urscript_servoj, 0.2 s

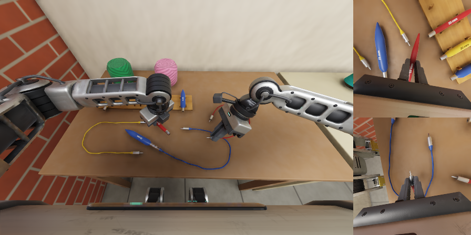R joints 54 59 -69 122 -88 75 -30, 313 -142 56, -19 41 -89, 98 0 -20, 11. L joints 70 25 -87 113 -120 102 130, 385 83 49, 18 19 -97, 71 -71 0, 13. Torso joints 387. Base. Head 0 54. Camera 113 0 451, 59 0 -81, 0 -100 0
servoj([0.9497, 1.0240, -1.2125, 2.1338, -1.5438, 1.3172, -0.5285]) # right
rq_move(231) # right
servoj([1.2247, 0.4407, -1.5183, 1.9665, -2.0930, 1.7771, 2.2744]) # left
rq_move(224) # left
set_torso([0.387])
set_base([0.000, 0.000, 0.0000])
set_head([0.0004, 0.9440])

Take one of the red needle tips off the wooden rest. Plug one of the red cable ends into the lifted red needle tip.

servoj([0.9121, 1.0214, -1.2296, 2.2089, -1.6361, 1.2409, -0.2919]) # right
rq_move(255) # right
servoj([1.2410, 0.3462, -1.5745, 1.9524, -2.0571, 1.7916, 2.4870]) # left
rq_move(254) # left
set_base([0.000, 0.000, 0.0003])
